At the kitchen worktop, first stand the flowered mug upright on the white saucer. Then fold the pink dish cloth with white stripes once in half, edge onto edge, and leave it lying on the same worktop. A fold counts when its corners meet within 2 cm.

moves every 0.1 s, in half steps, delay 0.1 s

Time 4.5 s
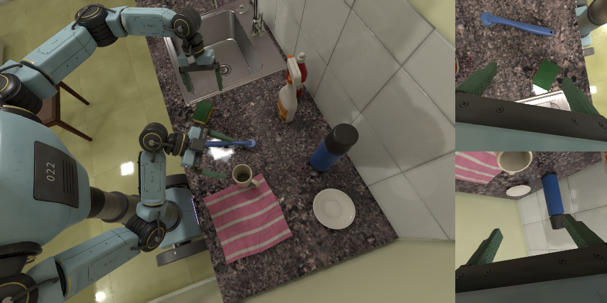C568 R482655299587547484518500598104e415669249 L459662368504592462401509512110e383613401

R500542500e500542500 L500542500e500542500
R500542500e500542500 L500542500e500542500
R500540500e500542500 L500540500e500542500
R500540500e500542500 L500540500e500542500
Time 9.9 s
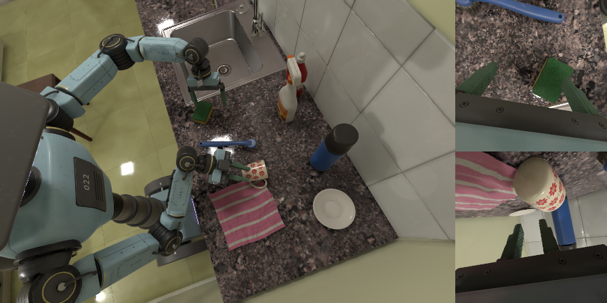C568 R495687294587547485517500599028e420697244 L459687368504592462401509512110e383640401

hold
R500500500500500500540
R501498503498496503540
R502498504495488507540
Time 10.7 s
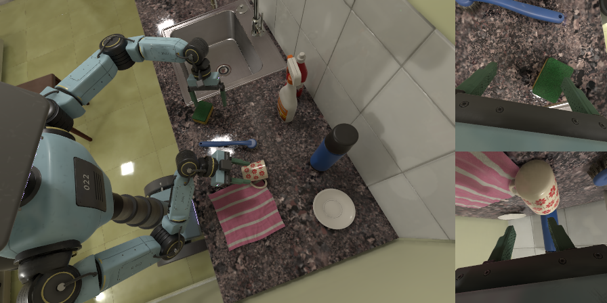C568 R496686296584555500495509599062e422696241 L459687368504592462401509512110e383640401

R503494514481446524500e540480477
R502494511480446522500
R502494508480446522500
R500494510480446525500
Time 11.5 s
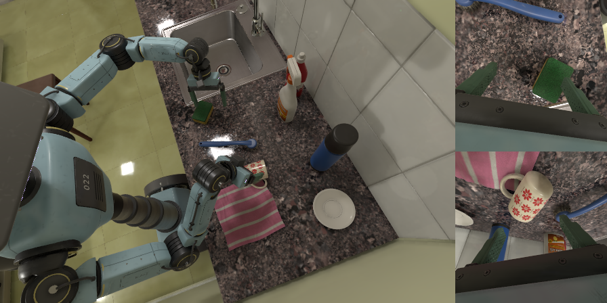C568 R497683300544584533421519558092e439685235 L459687368504592462401509512110e383640401

R499496504481444516500
R499496504481442514500
R499496504482442512500
R502496504483442510500e542436495
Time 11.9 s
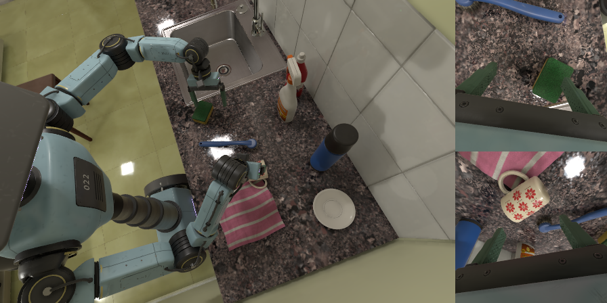C568 R497682301519592533403514518092e447675236 L459687368504592462401509512110e383640401

R503498502483440507500e546426483
R504500498484440506500e539426486
R503502499485440504500
R504502501486442503500
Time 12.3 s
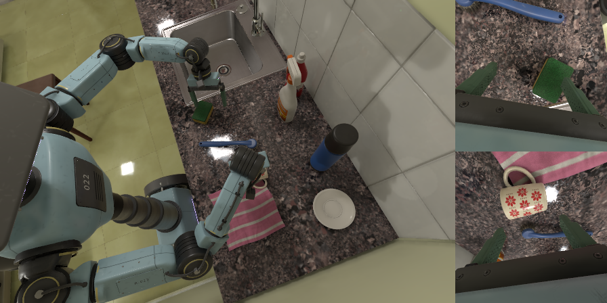C568 R497682302502596527403508478092e455661234 L459687367504593462401509512110e383640401

R505502503488440499500
R508502503491438499500
R507504500492438497500
R507506500493438495500
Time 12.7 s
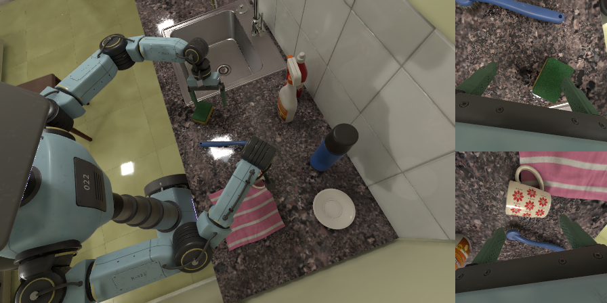C568 R499683302490598515426503433092e457651240 L459687368504593462401509512110e383640401

R509506501493438495500
R509506504495440494500
R510506502495438494500
R509508501495438494500
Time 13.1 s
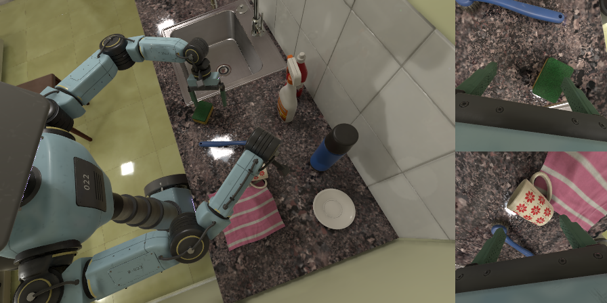C568 R501684302489599505463501407092e457644246 L459687368504592462401509512110e383640401

R509506501495440494500
R509506501493444495500
R509502501495456497500
R506502502497470498500
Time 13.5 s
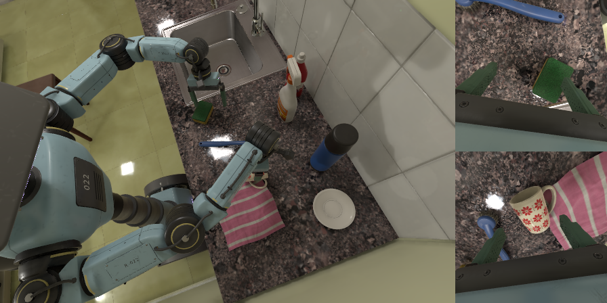C568 R503685302492600497506497400092e455640251 L459687368504592462401509512110e383640401

R504502501499484497500
hold
R501500498500500500500
hold
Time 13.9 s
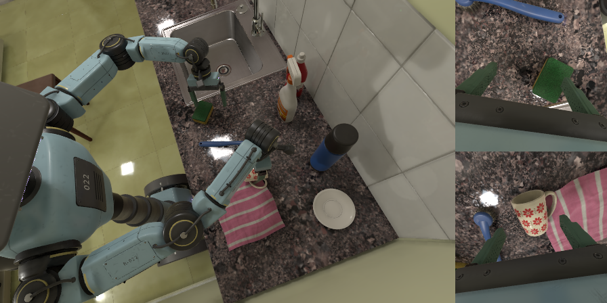C568 R503686302494600495516496401092e454639253 L459687368504592462401509512110e383640401

hold
R500516500500498500500
R499534497501496498500
R501554496501494498500
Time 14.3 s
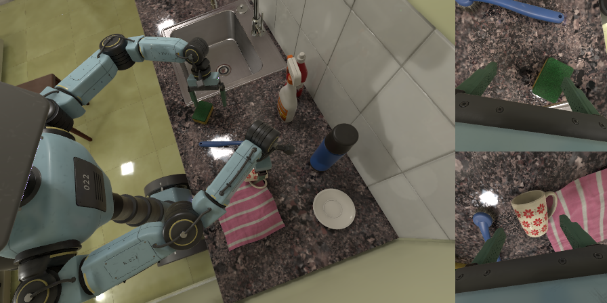C568 R503688303494600495517496402092e454639253 L459687368504592462401509512110e383640401

R502566494501492498500
R499568497
R498558499
R498540499
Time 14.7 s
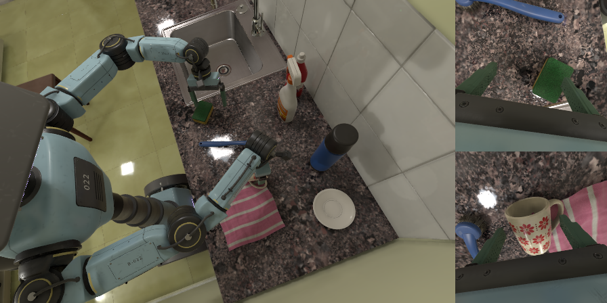C568 R503701302495600495521496402092e454647251 L459687368504592462401509512110e383640401

R498522499
hold
R500502500
R501500498500500500460
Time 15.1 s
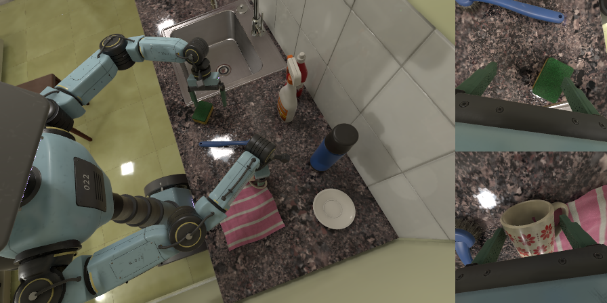C568 R503705301495600495521497402092e453650251 L459687368504592462401509512110e383640401

R501500498500500500460
R500500500500500500460
R499500502500500500460
R499500502500500500490
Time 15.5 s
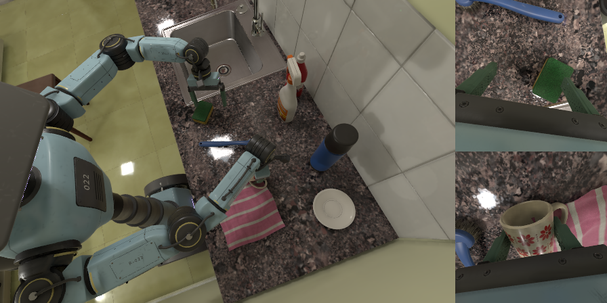C568 R503706301495600495521497402066e453650251 L459687368504592462401509512110e383640401

R500500500500500500490
R500498500500500500490
R500492500
R500482500
R500462500
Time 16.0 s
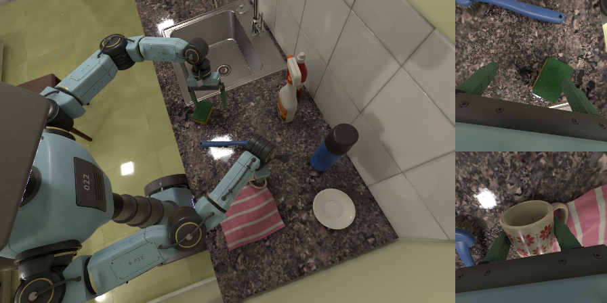C568 R503705301495600495521496402066e453650251 L459687368504592462401509512110e383640401

R500448500
R500442500
R500444500
R500458500
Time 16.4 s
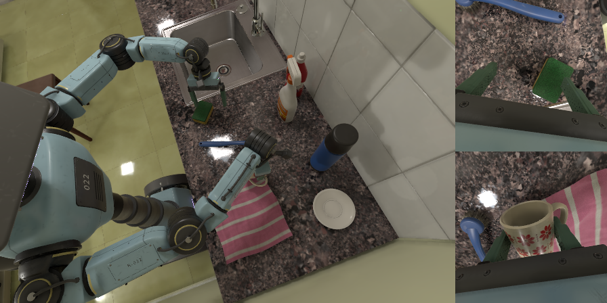C568 R503695301495600496521497402066e454646250 L459687368504592462401509512110e383640401

R500474500
R498488499
hold
R500500500
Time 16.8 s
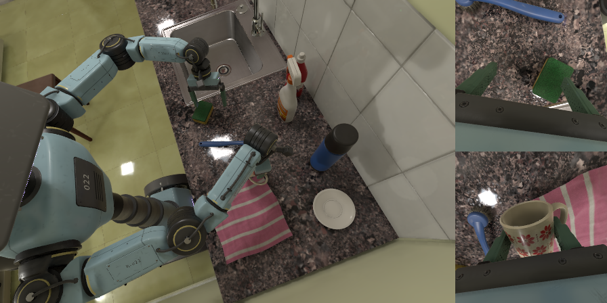C568 R503689301495600496521497402066e455643250 L459687368504592462401509512110e383640401

hold
hold
R505498496501500496500
R515498493501500491500
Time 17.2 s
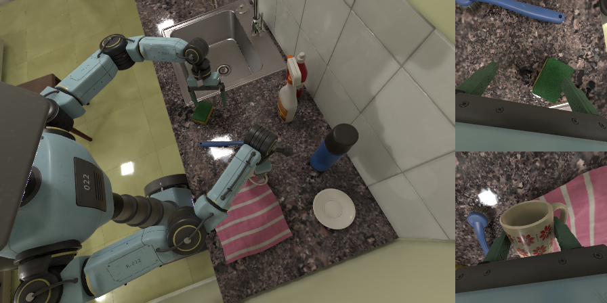C568 R503689301495600496521497402066e455643250 L459687368504592462401509512110e383640401

R526500487501500484500
R537500482503502478500
R549498478506502470500e515512450
R557496474507502466500
